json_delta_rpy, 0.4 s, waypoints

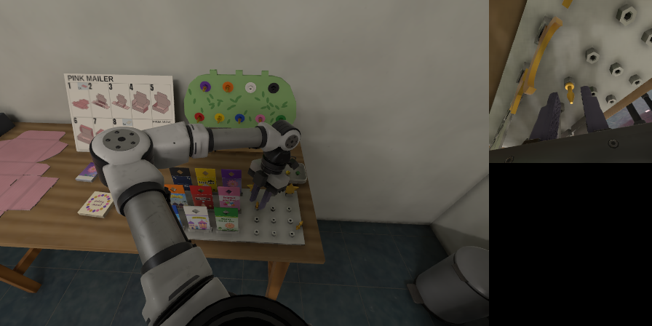R 640 -28 805, -26 27 -93, -73 -69 0, 28. Base. Camera 252 2 1341, 72 2 -69, 3 -100 0

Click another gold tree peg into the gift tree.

{"arm": {"position": {"x": 0.0, "y": -0.4, "z": -6.8}, "rotation": {"roll": -0.1, "pitch": -0.1, "yaw": 0.0}, "grip": 0.00}}
